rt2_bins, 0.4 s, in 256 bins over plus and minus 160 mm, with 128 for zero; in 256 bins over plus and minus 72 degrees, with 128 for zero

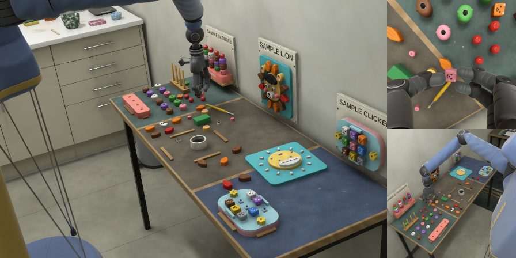R 767 -376 877, 0 1 -100, 88 47 1, 17, tips 0 -22 159, 15 18 160, -15 18 160. Base. Camera -620 -1880 1735, 59 67 -45, 71 -70 -11

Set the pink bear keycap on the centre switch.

0 72 52 128 128 128 116 251 128 128 128 128 128 128 128 128 128 128 128 128
